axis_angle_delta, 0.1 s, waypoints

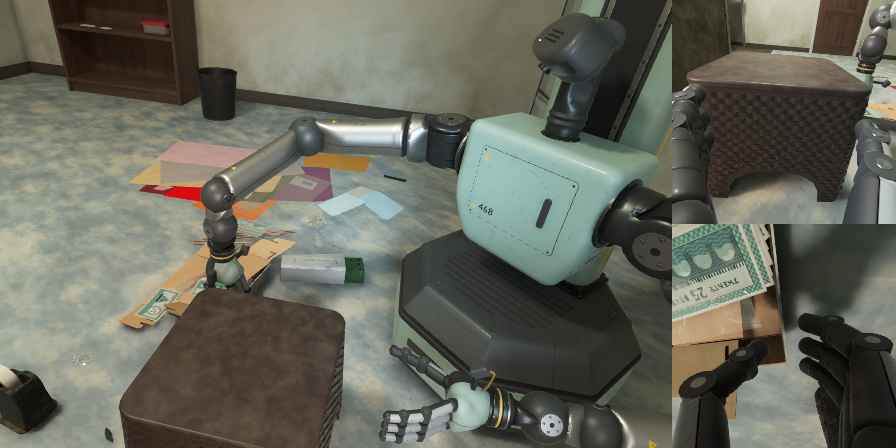R 559 -436 84, -1 0 -100, -54 84 1, 26, tips 0 -23 145, 23 21 146, 0 21 146, -23 21 146. L 475 83 267, 69 -72 -1, -72 -69 0, 126, tips 0 76 145, 23 -74 147, 0 -74 147, -23 -74 147. Camera 857 370 841, -53 -68 -51, -81 57 8

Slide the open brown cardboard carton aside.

right position: 0.0 0.0 -2.4; rotation: -0.11 -0.96 -0.25 0.5; gripper: 2.6; thumb: 0.0 0.0 0.0; index: 0.0 0.0 0.0; middle: 0.0 0.0 0.0; ring: 0.0 0.0 0.0
left position: 0.0 0.0 0.0; rotation: 0.03 0.74 0.68 0.5
